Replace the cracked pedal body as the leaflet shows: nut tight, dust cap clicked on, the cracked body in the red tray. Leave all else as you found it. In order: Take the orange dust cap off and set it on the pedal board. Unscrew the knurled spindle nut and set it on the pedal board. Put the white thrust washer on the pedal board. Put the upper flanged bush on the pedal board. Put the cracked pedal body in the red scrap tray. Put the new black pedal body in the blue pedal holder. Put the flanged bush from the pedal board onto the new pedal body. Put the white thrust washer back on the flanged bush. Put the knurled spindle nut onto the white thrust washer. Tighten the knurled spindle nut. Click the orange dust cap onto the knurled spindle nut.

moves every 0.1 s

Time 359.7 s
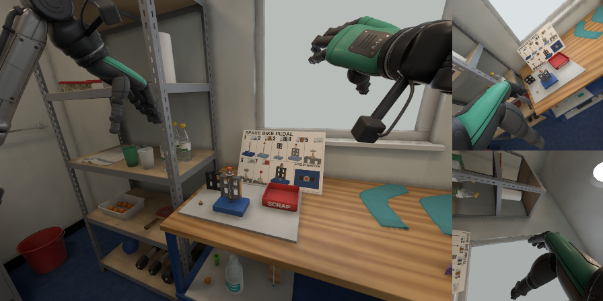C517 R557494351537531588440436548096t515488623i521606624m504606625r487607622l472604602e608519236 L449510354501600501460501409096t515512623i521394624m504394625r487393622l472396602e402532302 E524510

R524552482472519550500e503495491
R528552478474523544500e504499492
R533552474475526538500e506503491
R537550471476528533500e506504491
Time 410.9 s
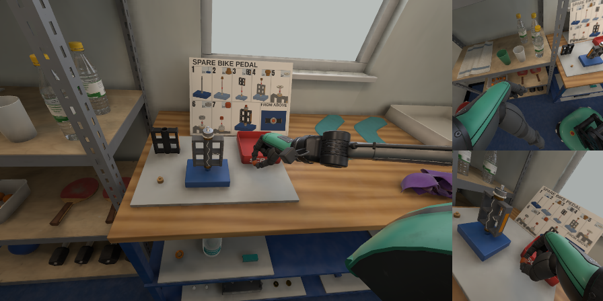C538 R528589355472594519458470586002t515535624i516559626m507545564r490542557l479541552e617522278 L383517262539591486533472410096t515512623i521394624m504394625r487393622l472396602e378531193 E472532

R502494504500500483500
R503495501499495483500
R503496499498490485500
R504497499497488487500
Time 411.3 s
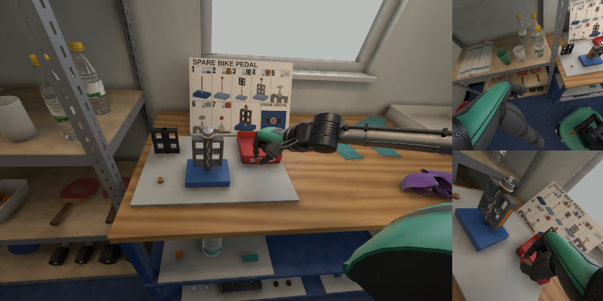C538 R530587356494598518448482584002t515535624i516559626m507545564r490542557l479541552e615523282 L383517263539591486533472410096t515512623i521394624m504394625r487393622l472396602e378531193 E472532

R505498499497486488500
R505500499496485489500
R506502500496484491500
R506504500496484493500
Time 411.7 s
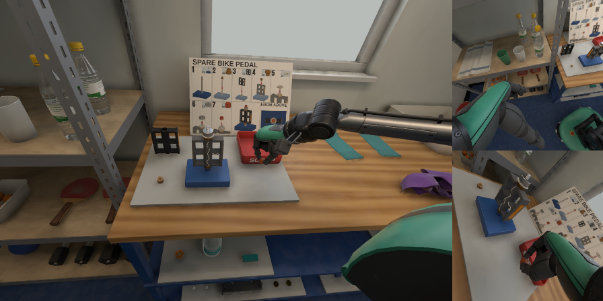C538 R532587356505599513433494574002t515535624i516559626m507545564r490542557l479541552e614524284 L383517263539591486533472410096t515512623i521394624m504394625r487393622l472396602e378531193 E472532

R507505499495483493500
R508507499495483494500
R507508499495483495500
R507509498494482496500
